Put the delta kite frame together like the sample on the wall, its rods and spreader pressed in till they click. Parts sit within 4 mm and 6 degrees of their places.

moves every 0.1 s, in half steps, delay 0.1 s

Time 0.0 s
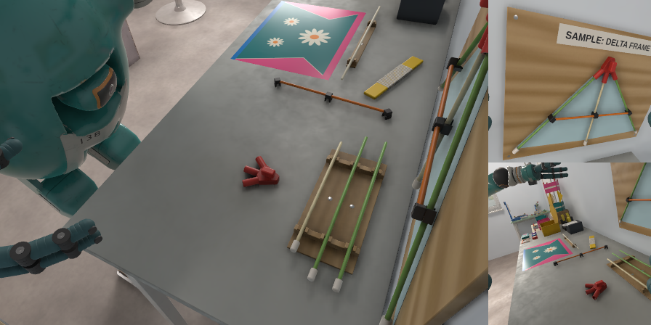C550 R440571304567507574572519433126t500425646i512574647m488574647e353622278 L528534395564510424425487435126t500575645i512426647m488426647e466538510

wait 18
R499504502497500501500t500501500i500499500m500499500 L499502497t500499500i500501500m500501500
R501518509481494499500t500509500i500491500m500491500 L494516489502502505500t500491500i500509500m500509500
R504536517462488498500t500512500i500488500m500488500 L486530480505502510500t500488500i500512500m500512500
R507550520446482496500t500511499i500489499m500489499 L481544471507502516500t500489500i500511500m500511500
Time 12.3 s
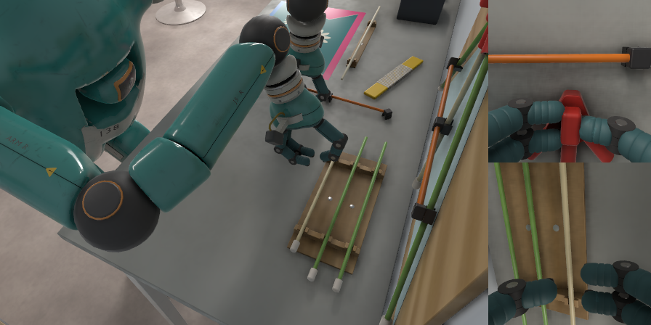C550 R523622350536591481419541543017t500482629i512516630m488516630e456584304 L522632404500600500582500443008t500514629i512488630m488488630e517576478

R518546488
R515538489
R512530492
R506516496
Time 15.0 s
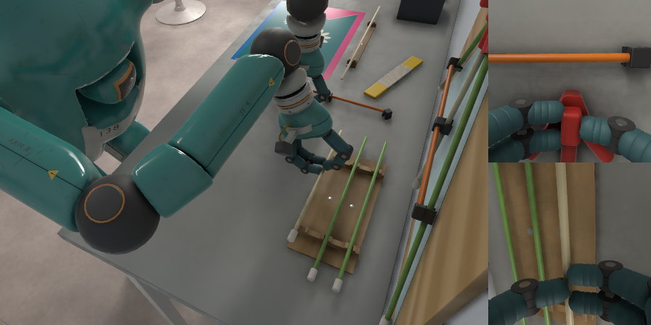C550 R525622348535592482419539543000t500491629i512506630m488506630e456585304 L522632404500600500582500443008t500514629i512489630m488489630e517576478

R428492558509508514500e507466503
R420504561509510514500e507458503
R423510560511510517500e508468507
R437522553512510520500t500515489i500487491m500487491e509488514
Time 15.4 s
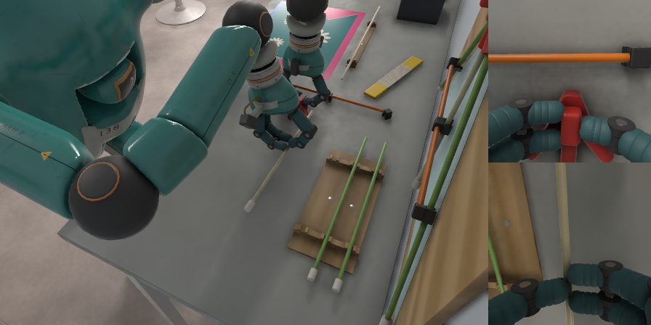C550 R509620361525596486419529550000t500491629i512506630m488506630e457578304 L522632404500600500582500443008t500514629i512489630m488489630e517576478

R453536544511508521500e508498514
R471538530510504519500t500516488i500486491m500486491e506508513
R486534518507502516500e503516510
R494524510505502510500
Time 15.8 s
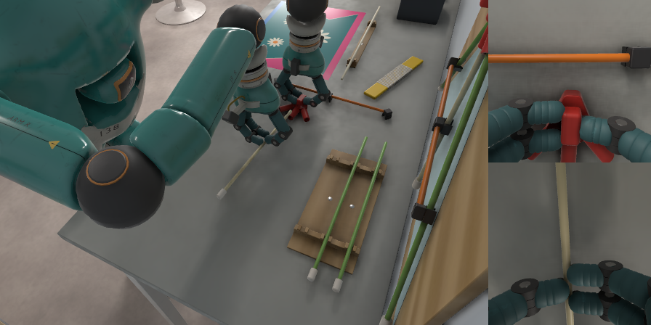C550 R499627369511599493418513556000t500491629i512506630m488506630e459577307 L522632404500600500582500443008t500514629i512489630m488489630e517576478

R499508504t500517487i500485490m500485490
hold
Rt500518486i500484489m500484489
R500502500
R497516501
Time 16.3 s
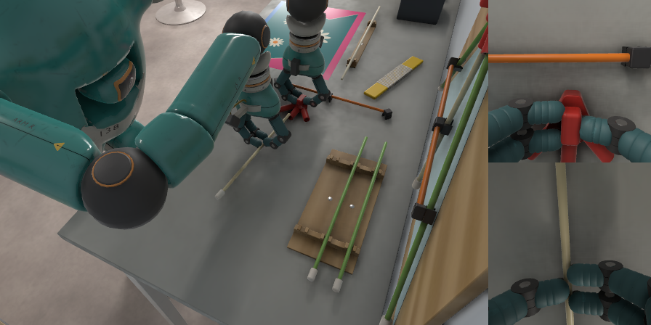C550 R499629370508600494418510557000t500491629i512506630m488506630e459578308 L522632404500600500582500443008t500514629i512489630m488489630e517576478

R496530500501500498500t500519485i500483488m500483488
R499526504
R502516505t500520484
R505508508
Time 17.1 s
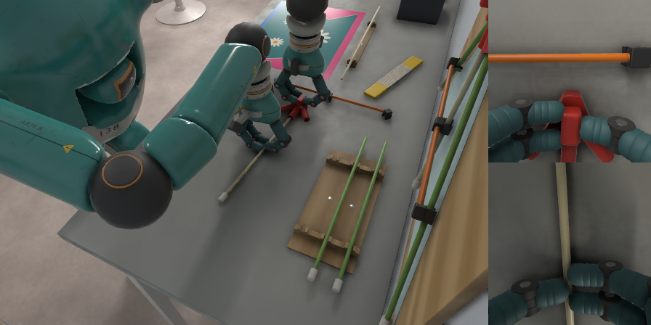C550 R500635373509599495418510557000t500491629i512506630m488506630e460582310 L522632404500600500582500443008t500514629i512489630m488489630e517576478

R518500526
R517500524
R514500520
R512500518
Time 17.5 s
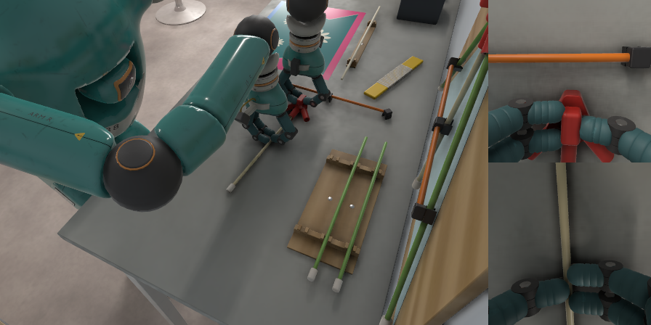C550 R503635378508599495418510557000t500491629i512506630m488506630e462581316 L522632404500600500582500443008t500514629i512489630m488489630e517576478

R512500518
R509500514
hold
hold
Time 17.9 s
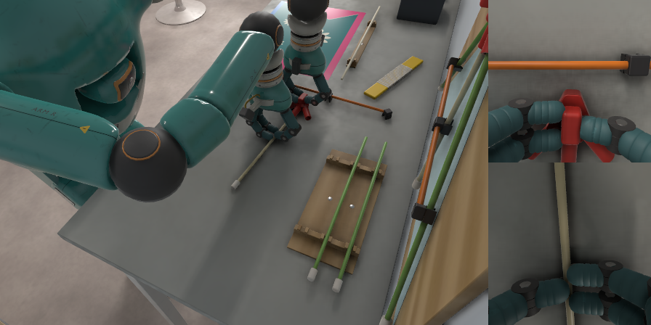C550 R505635380508599494418510557000t500491629i512506630m488507630e463581319 L523631405500600501582500443008t500514629i512489630m488489630e517576478

R499500504
R493500495
R493500491
R492500488
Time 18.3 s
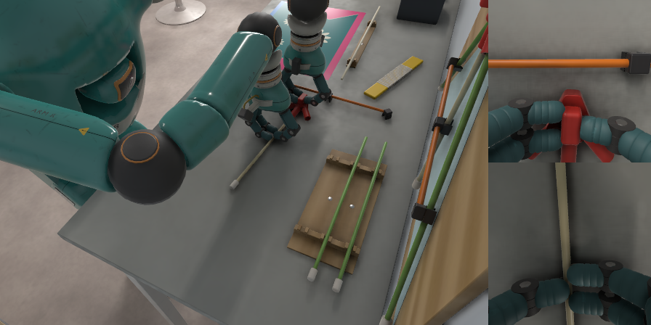C550 R504635379509599495418510557000t500491629i512506630m488506630e463581317 L522632404500600500582500443008t500514629i512489630m488489630e517576478

hold
hold
hold
R501500498t500516489i500486491m500486491
R502500501t500506496i500495497m500495497
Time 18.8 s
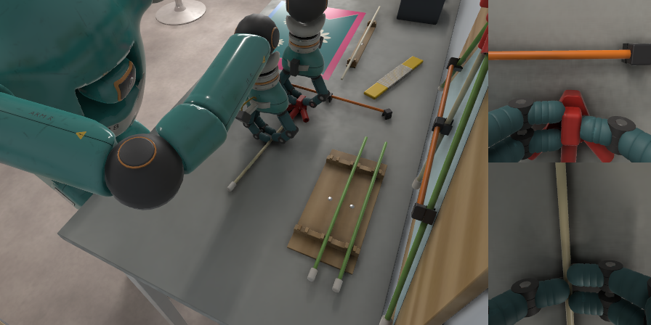C550 R503635378509599495418510557000t500491629i512506630m488506630e462581316 L521632403500600500582500443008t500514629i512489630m488489630e517576477

Rt500499500i500501500m500501500
Rt500498500i500502500m500502500
R500498500t500497500i500503500m500503500
R500490500t500496500i500504500m500504500
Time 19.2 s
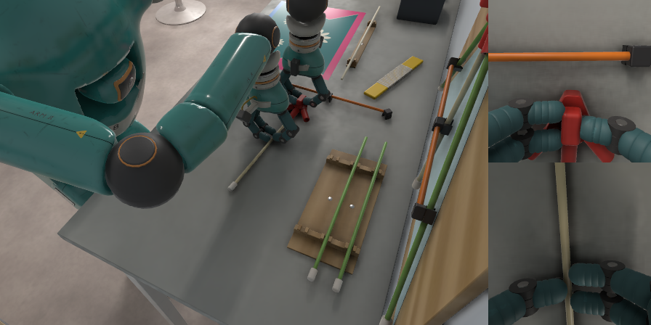C550 R504634378509599495418510557002t500489629i512508631m488508631e462581317 L522632404500600500582500443008t500514629i512489630m488489630e517576477

R500468500t500493500i500508500m500508500
R503446497500498500500t500495500
R518434486497498497500
R536436469495496492500
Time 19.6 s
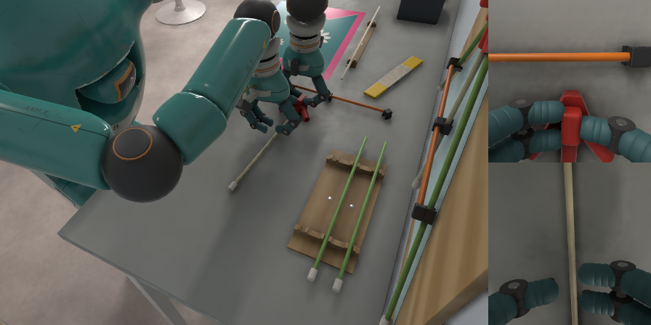C550 R504626378509599494418511556015t500483629i512515631m488515630e463578316 L522632404500600500582500443008t500514629i512489630m488489630e517576478

R554456450492492486500
R570482435491492484500
R576496433489492483500e493482480
R573500434489490483500
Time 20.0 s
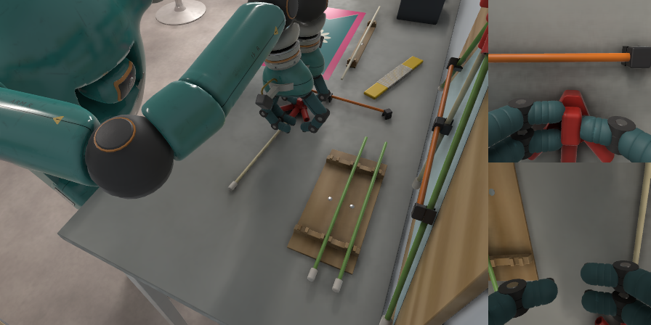C550 R517618366520597489417522551017t500482629i512516631m488516631e462571313 L522632404500600500582500443008t500514629i512489630m488489630e517576478

R564498441491492484500
R554498448492494486500
R544500459494494489500
R532500472495496492500
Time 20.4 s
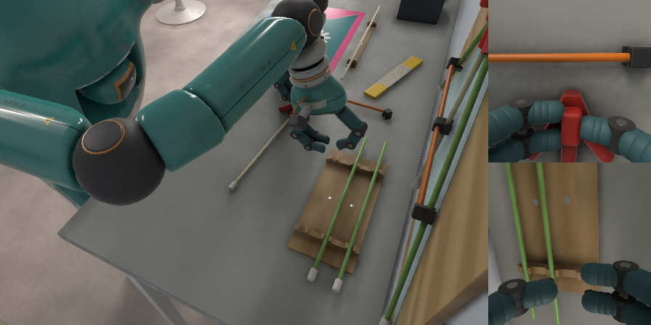C550 R531618354530594485417534544017t500482629i512516631m488516631e461569310 L522632404500600500582500443008t500514629i512489630m488489630e517576478

R517500485496498494500
R506500496
hold
hold
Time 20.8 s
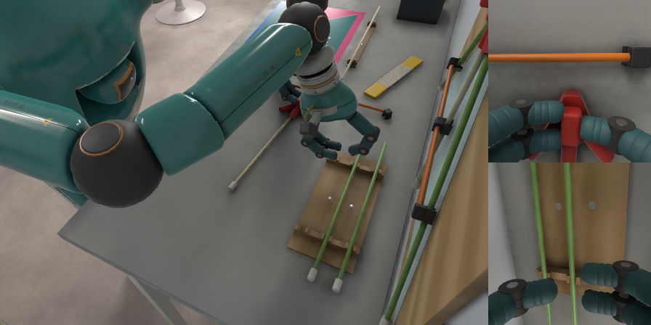C550 R534618351534592483418538542017t500482629i512516631m488516631e460569309 L522632404500600500582500443008t500514629i512489630m488489630e517576478

R505520498
R513540494
R516552491
R516550491
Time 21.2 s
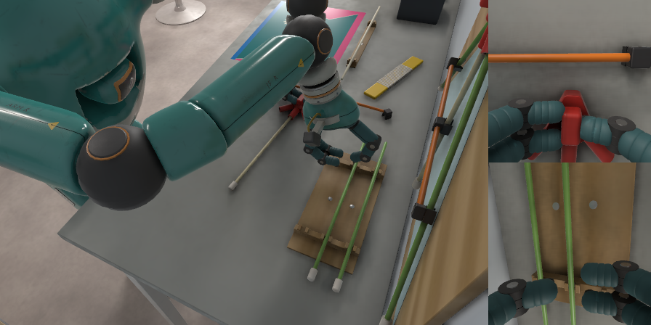C550 R536623350534593483418538542017t500482629i512516631m488516631e461571310 L522632404500600500582500443008t500514629i512489630m488489630e517576478

R514544492
R510532495499500502500
R506516496
hold
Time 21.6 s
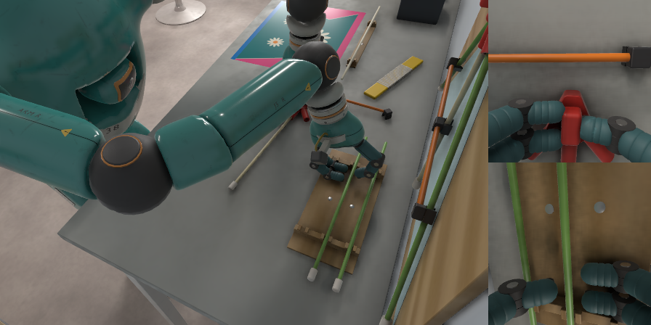C550 R539632348533593483417537542017t500482629i512516631m488516631e461576312 L522632404500600500582500443008t500514629i512489630m488489630e517576478

hold
R500500500t500505500i500496500m500496500
Rt500506500i500495500m500495500
Ri500495500m500495500
Rt500503500i500495500m500495500
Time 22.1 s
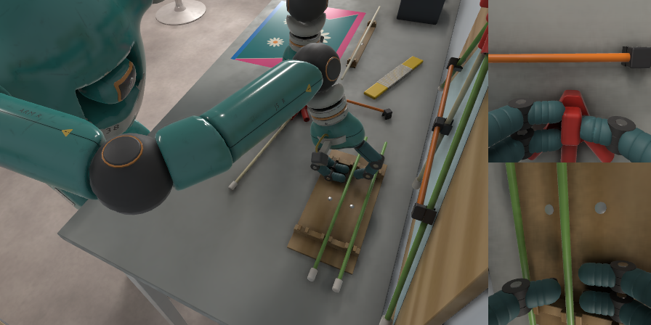C550 R539632348533593483417537542010t500486629i512514631m488514631e461577312 L522632404500600500582500443008t500514629i512489630m488489630e517576478

Rt500503500i500495500m500495500
Rt500503500i500495500m500495500
Rt500499500i500495500m500495500
Rt500501498i500498498m500498498
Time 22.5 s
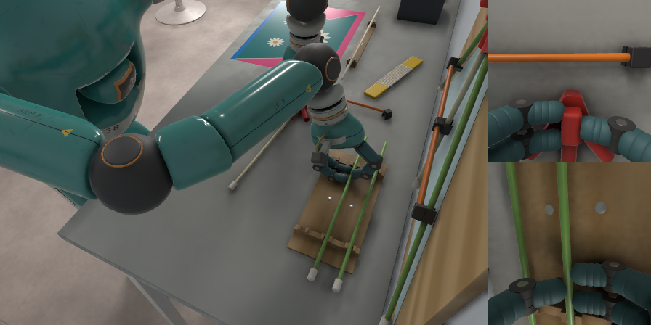C550 R539632348533593483417537542002t500489630i512508631m488508631e461577312 L522632404500600500582500443008t500514629i512489630m488489630e517576478

Rt500506495i500495496m500495496
Rt500511493i500492494m500492494
Rt500511493
Rt500509496i500492496m500492496
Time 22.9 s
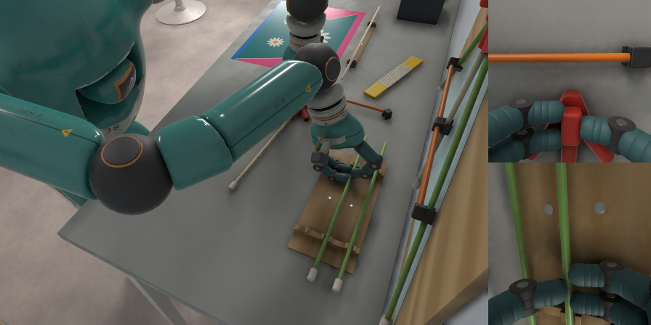C550 R539632348533593483417537542000t500490628i512507630m488507630e461577312 L522632404500600500582500443008t500514629i512489630m488489630e517576478

Rt500509495
Rt500510494i500491495m500491495
Rt500510494 Lt500481488i500518488
R502498501i500490495m500490495
R502482501i500490494m500490494
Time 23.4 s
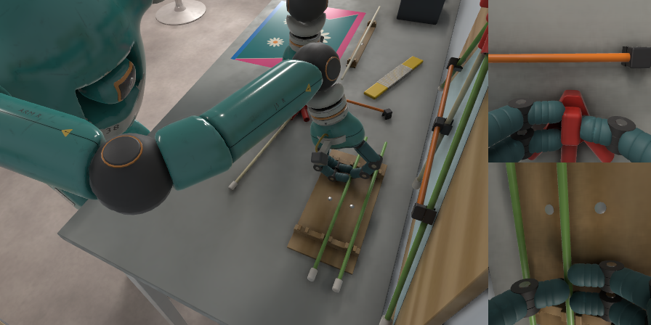C550 R539632348533593483417537542000t500491628i512507630m488507630e461577312 L522632404500600500582500443008t500514629i512489630m488489630e517576478

R499462502t500511493i500489494m500489494
R492448505502504501500t500512493
R480444514506508502500t500513492i500489493e497468492
R458460531510516502500t500513491m500489493e498478493
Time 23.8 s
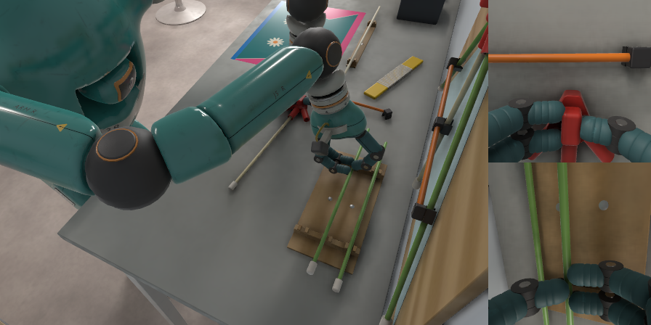C550 R538625349533593483418537543000t500491629i512507630m488506630e461573311 L522632404500600500582500443008t500514629i512489630m488489630e517576478

R436482548514524503500e497496492
R425500555515528506500t500514490i500488492m500488492e498508495
R424502556517530507500
R422504558517530507500
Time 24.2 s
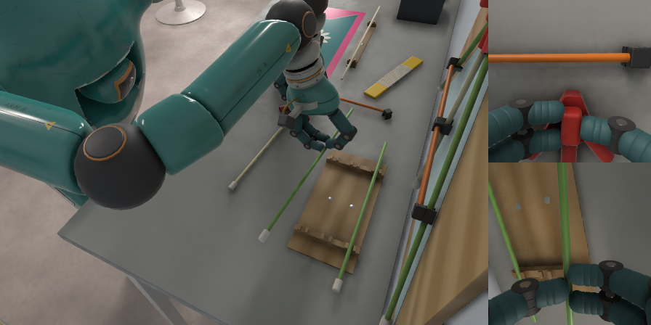C550 R525619358528595487425531559000t500491629i512507631m488507630e460571309 L522632404500600500582500443008t500514629i512489630m488489630e517576478

R421504559514530508500t500515489i500487491m500487491
R422504558514530508500
R424504558514530508500i500486491m500486491e505514515
R424504558514530508500t500516488i500485490e507492516
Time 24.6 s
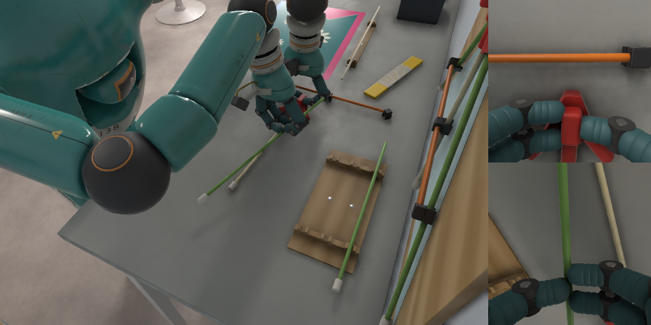C550 R508620371522597492440520577000t500491629i512507631m488507630e461575310 L522632404500600500582500443008t500514629i512489630m488489630e517576478

R424504556513530510500e508492518
R427506555513530511500t500517487m500485490e508504518
R432514553514528514500e507522522
R447524544515524517500i500484489m500484489
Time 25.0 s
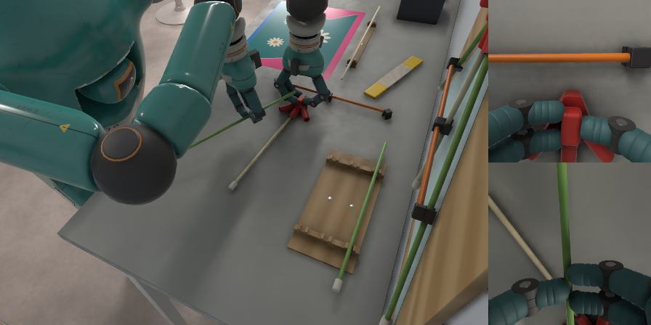C550 R491621384514599498458508590000t500491629i512507630m488507630e462575314 L522632404500600500582500443008t500514629i512489630m488489630e517576478

R461532534516518519500t500518486
R473534526514512520500
R483528517512508518500
R493516508507504509500
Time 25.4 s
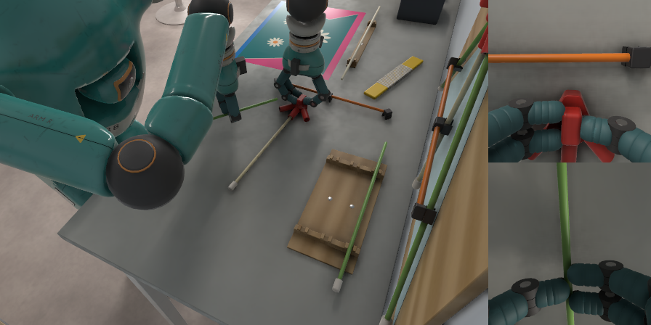C550 R481627392501600507472493596000t500491629i512507630m488507630e462583317 L522632404500600500582500443008t500514629i512489630m488489630e517576478

R497506501503502503500
hold
hold
R501514498500498500500t500520485i500482488m500483488
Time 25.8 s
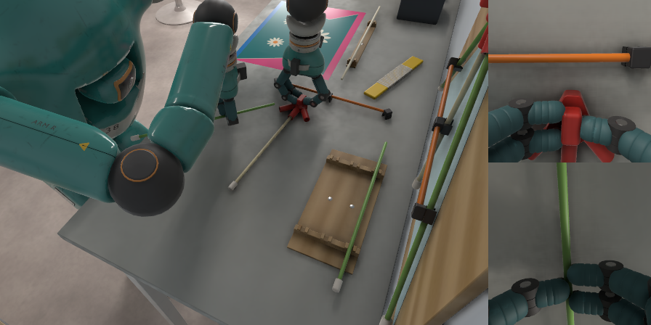C550 R480629393497599511474489596000t500491629i512507630m488507630e461586316 L522632404500600500582500443008t500514629i512489630m488489630e517576478

R501528498t500520484i500482487m500482487
R504526500500498500500
R506516500
R508508501
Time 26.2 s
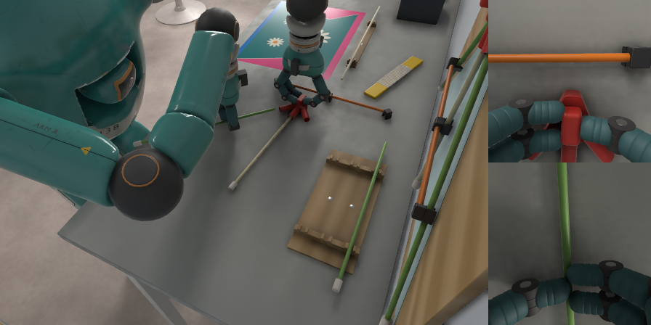C550 R480633393497599511473489596000t500491629i512507631m488507630e461588316 L522632404500600500582500443008t500514629i512489630m488489630e517576478

R512502502
R519500505
R523500507
R527500508
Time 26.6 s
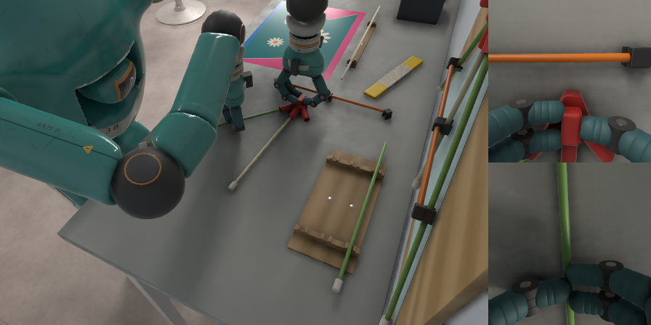C550 R483635394497599511473489596000t500491629i512507631m488507630e461588317 L522632404500600500582500443008t500514629i512489630m488489630e517576478

R529498509
R527498508
R525500508
R521500506
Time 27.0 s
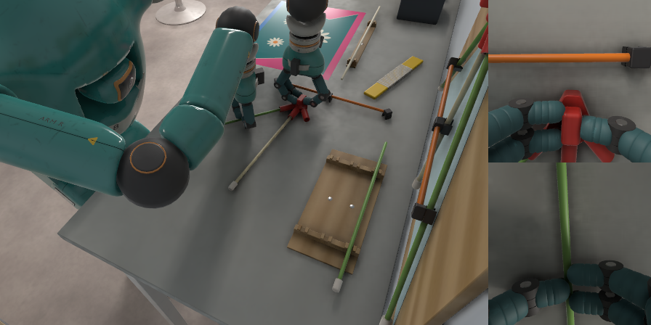C550 R489634395497599511473489596000t500491629i512507630m488507630e463587321 L522632404500600500582500443008t500514629i512489630m488489630e517576478

R519500505
R516500504
hold
hold
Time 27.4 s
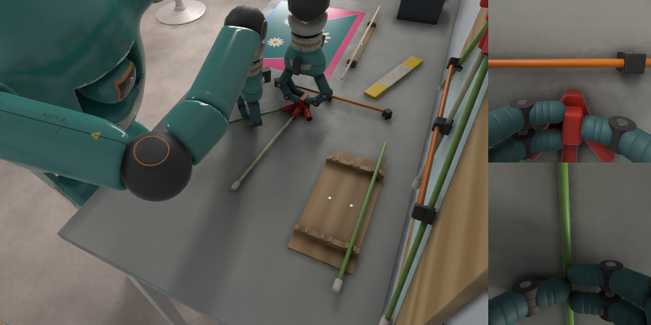C550 R492635396496599511472489595000t500491629i512507631m488507630e463587323 L523631404501600501582500443008t500515630i512490630m488489630e517576478

R501498498
R493498497
R487500495
R487500495
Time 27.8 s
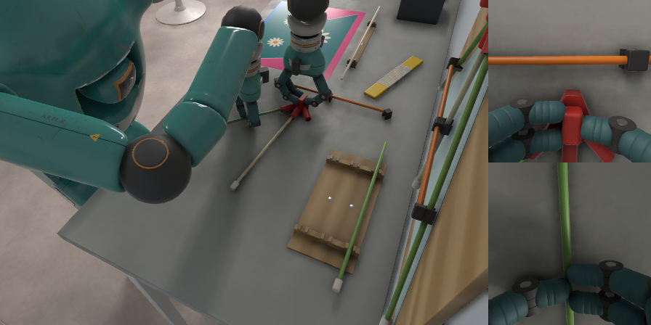C550 R491634396497599511473489596000t500491629i512507630m488507630e463587322 L522631404500600500582500443008t500515630i512489630m488489630e517576478

R491500496
hold
R494500500
hold
Rt500516488i500486490m500486490
R498502499t500506496i500495497m500495497
R500502500t500499500i500501500m500501500
R500500500t500498500i500502500m500502500
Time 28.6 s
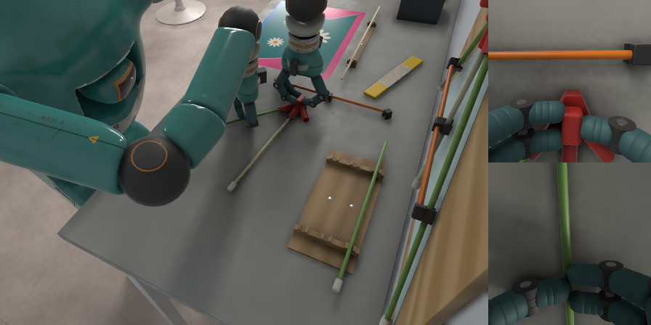C550 R490634396497599511473489596000t500491629i512507631m488507631e463587321 L521631404500600500582500443008t500514630i512489630m488489630e517576477

Rt500497500i500503500m500503500
R500498500t500496500i500504500m500504500
R500490500t500493500i500508500m500508500
R500466500
R503446497498498499500
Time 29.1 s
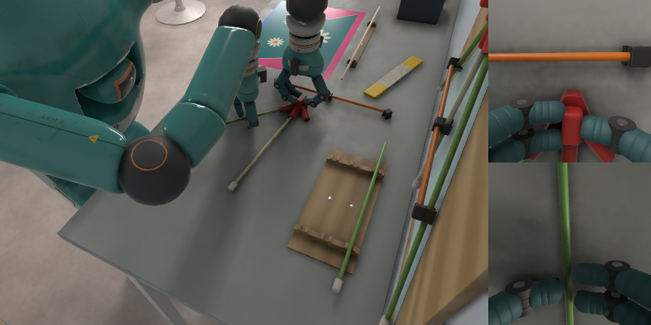C550 R490633396497599511473489596009t500486629i512512631m488512631e463587321 L522631404500600500582500443008t500515630i512489630m488489630e517576478

R519434484498492495500
R536436469495486492500
R553458452492478488500
R564482439489472485500
